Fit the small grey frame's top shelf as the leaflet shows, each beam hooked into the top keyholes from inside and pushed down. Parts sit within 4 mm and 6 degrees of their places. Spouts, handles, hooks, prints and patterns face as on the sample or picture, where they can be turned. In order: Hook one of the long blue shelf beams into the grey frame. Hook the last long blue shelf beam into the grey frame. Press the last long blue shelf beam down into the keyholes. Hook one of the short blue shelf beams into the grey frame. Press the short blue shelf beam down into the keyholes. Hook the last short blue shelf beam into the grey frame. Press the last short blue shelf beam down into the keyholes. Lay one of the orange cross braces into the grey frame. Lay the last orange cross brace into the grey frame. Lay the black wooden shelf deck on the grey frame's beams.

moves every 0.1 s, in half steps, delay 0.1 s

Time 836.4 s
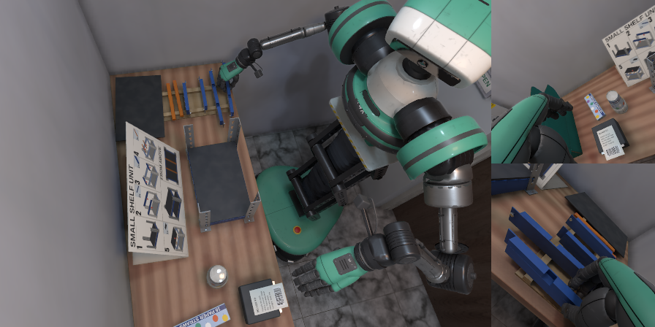C565 R513798471501600500406500465008t516536624i522560625m503557625r488554622l472555609e612721497 L564700274500600500593500536096t515512623i521394624m504394625r487393622l472396602e652706273

R500442500
R500450500
R500476500t501533483i504476490r500499500
R500494500
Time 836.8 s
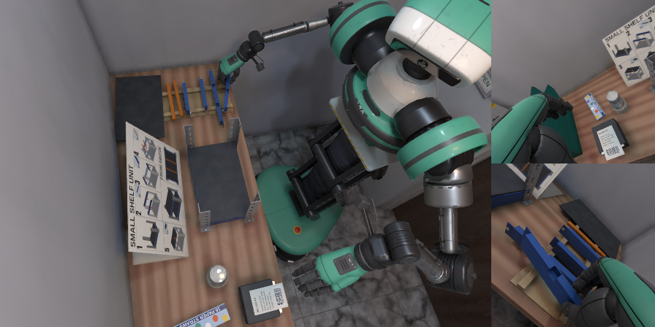C565 R513788471500600500406500465007t517537624i516561625m503556625r487551620l472555609e613717500 L564700274500600500593500536096t515512623i521394624m504394625r487393622l472396602e652706273

Rr500501500
hold
R499486496
R498462491t500533484r501497499
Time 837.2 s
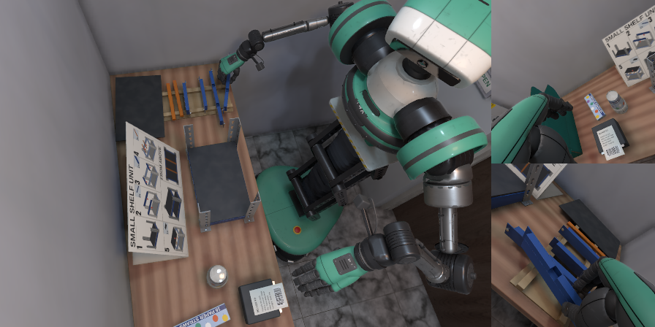C565 R513788471501600500406501465007t517537624i516561625m503556625r487551621l472555609e613717500 L564700274500600500593500536096t515512623i521394624m504394625r487393622l472396602e652706273

R498432483
R498408477t499533483
R495396470
R493394461e484482514
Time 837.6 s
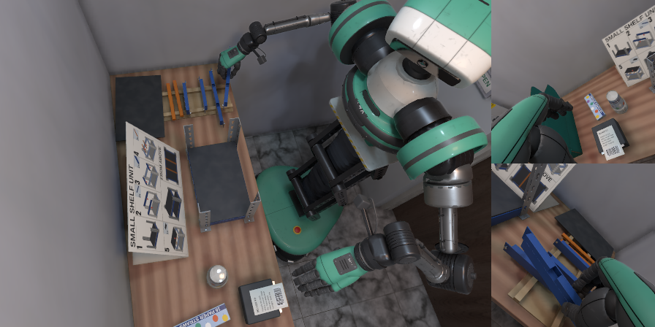C565 R513773467500600500406500465007t517537624i516561625m503556625r488551621l472555609e614715501 L564700274500600500593500536096t515512623i521394624m504394625r487393622l472396602e652706273

R490398450498500500500e471484515
R489406437498498500500t498533483i504475489r500499499e459486514
R489420423
R487438408498496501500
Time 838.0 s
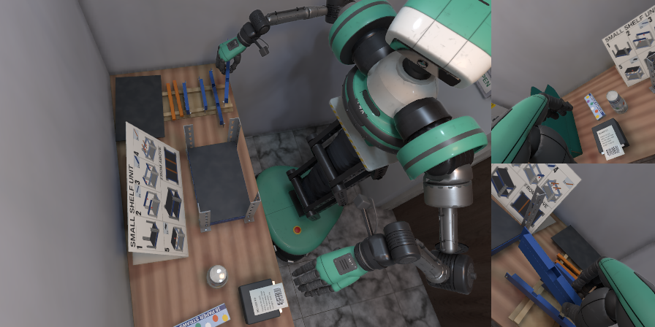C565 R511752456500600499407500464007t516537624i518561626m503556625r488552621l472555609e609712504 L564700274500600500593500536096t515512623i521394624m504394625r487393622l472396602e652706273

R483456397t498533483i500477490r501495498
R483470390498496500500
R484480395498496500500
R485490405i504475489m502490495
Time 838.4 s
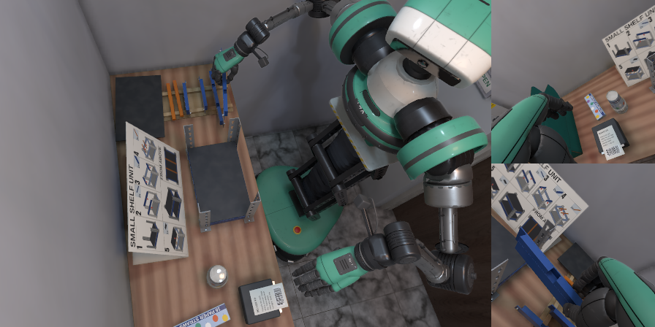C565 R507744434500600499408500462007t515537624i515561625m502557625r488553621l472555609e591707505 L565700274500600500593500536096t515512623i521394624m504394625r487393622l472396602e652706273

R486494416e419486477
R485498414496498501500i502476490e437548447
R485500399i499481492r500493497e442584421
R485500389i498483493m501491495e440582406
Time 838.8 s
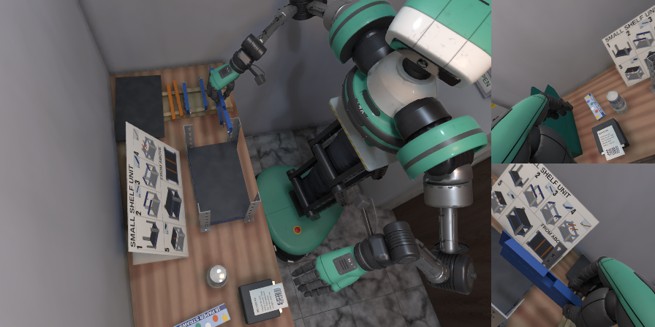C565 R504743415501600497408500461008t514535624i523558625m504557625r488555622l472555609e573706500 L564700274500600500593500536096t515512623i521394624m504394625r487393622l472396602e652706273

R484498386498496501500e441568398
R482498384e446552397
R484498386498496501500r502492496
R484498386
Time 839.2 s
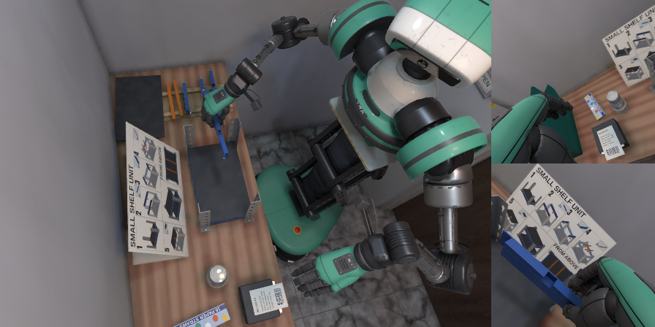C565 R501743391500600497409499459008t514535624i522559625m504557625r487555622l472555609e560721479 L564700274500600500593500536096t515512623i521394624m504394625r487393622l472396602e652706273

R483500388498498501500
R484510393498498501500
R484526401496498501500
R485550430
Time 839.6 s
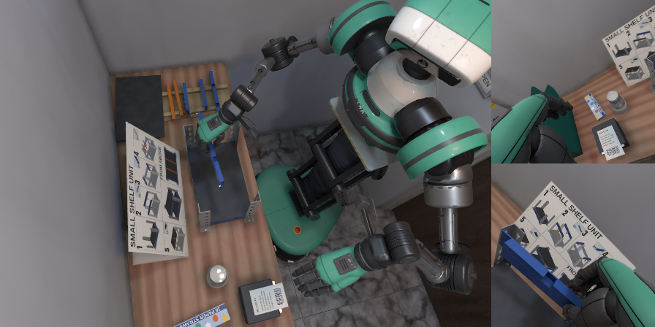C565 R498745368500600496410498457008t514535624i522559625m504557625r488555622l472555609e552725457 L564700274500600500593500536096t515512623i521394624m504394625r487393622l472396602e652706273

R488570468
R493572494500500500500t501534483m500491496
R497560503
R497536505
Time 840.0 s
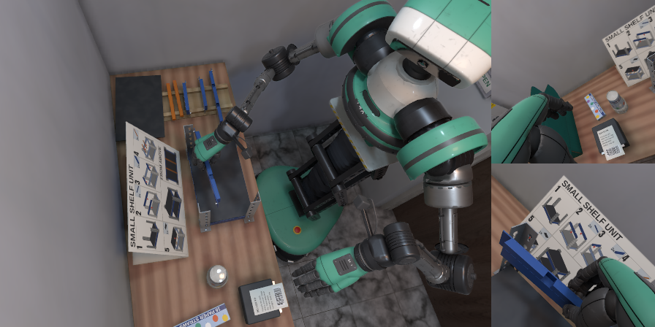C565 R496758360500600496410498456008t514535624i522559625m504557625r488555622l472555609e553728449 L564700274500600500593500536096t515512623i521394624m504394625r487393622l472396602e652706273

hold
hold
R500498500
hold
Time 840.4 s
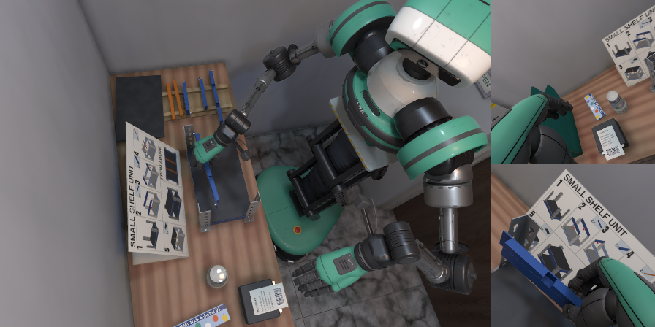C565 R495761361500600495410498456008t514535624i522559625m503557625r488555622l472555609e554729449 L564700274500600500593500536096t515512623i521394624m504394625r487393622l472396602e652706273

R500500500503506503500t502534483r501491495
R500502498507514504500
R493502496508514502500
R481502493
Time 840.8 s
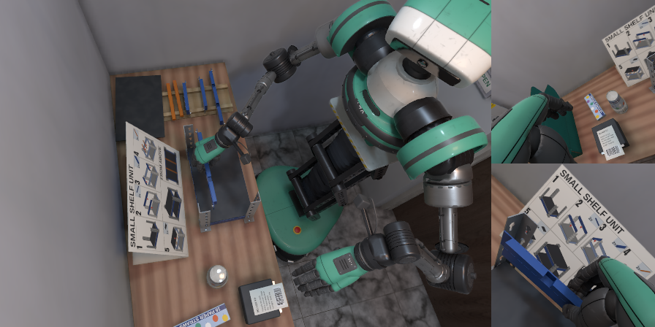C565 R495762360498600499408498462008t515535624i522559625m504557625r488554621l472555609e555729448 L564700274500600500593500536096t515512623i521394624m504394625r487393622l472396602e652706273

R469500492
R463498492
R469498494
R480500497
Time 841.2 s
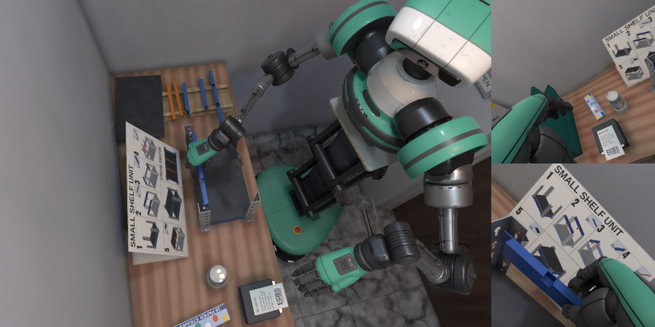C565 R489762359498600500407498463008t515535624i522559625m504557625r488554621l472555609e552727443 L564700274500600500593500536096t515512623i521394624m504394625r487393622l472396602e652706273

R488498497
R490498498
R488498497
R486498497
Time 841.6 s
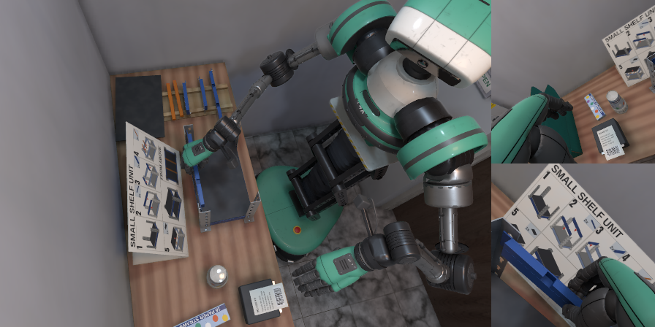C565 R486762358498600500407498463008t515535624i522559625m504557625r488554621l472555609e551726441 L564700274500600500593500536096t515512623i521394624m504394625r487393622l472396602e652706273

R485498496
R479498495t502535483m501493497r501493496
R473498493500500498500
R467498493502500492500i498486494m501496499r500496498
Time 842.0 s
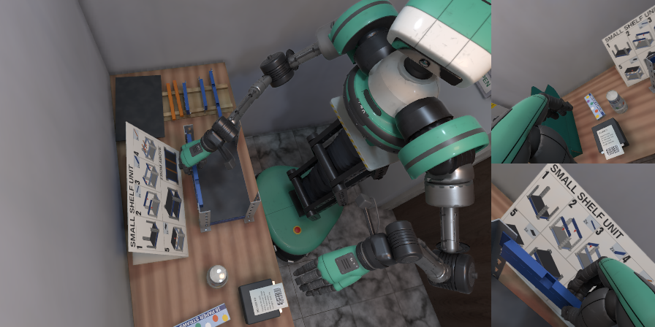C565 R484762358499600500407499463008t515532624i522556625m504554624r488552620l472555609e551725440 L565700274500600500593500536096t515512623i521394624m504394625r487393622l472396602e652706273

R471498493502500492500t502538482i498487494
Rt505541480i498486493m500494496r500501501
Rr500501501
hold
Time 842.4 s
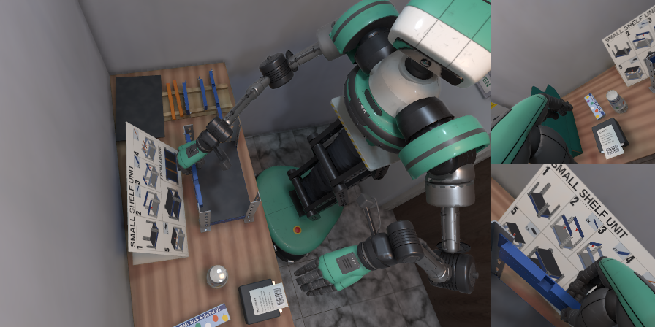C565 R483762357504600502407505463008t514529625i519553623m504552623r488550619l472555609e549723437 L566700274499600500593501536096t515512623i521394624m504394625r487393622l472396602e652706273

hold
R484502498500500498500
R492508498500500492500
R494516499501500488500
R494526499503500486500r500499500
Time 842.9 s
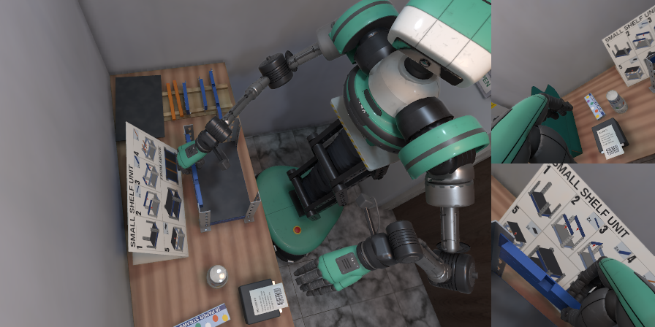C565 R483762357507600502407507463008t514530625i519553623m504552623r488551620l472555609e549723436 L565700274500600500593500536096t515512623i521394624m504394625r487393622l472396602e652706273

R494528499503500488500t505541481i501486493
R496526499502500492500
R496530499
R496532499
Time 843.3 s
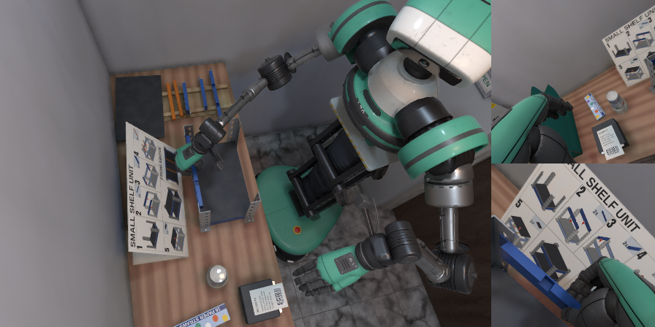C565 R483765357515599503408515463008t514530625i519554623m504552622r488551620l472555609e548722434 L565700274500600500593500536096t515512623i521394624m504394625r487393622l472396602e652706273

R496528499
hold
hold
R498512500500500500500t503528490i501491497m500497499
R500500500t501507499i500498500m500499500
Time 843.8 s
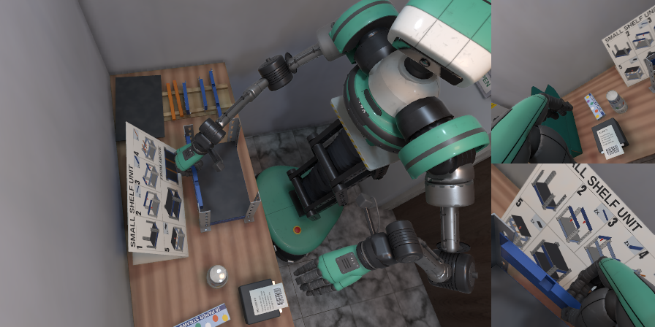C565 R483766357515599503408515463007t514530625i519553623m504552622r488550620l472555609e548722433 L565700274500600500593500536096t515512623i521394624m504394625r487393622l472396602e652706273

R500498500t500499500i499500500m500500499r500501500l500501500
R500496500500500500500t500499499i499501499m500501499l500502500
R502476500t500499499i500502499m500502500r500503500l500503500e492492508
R502448500t500499500i500503500m500503501r500503500l500503500
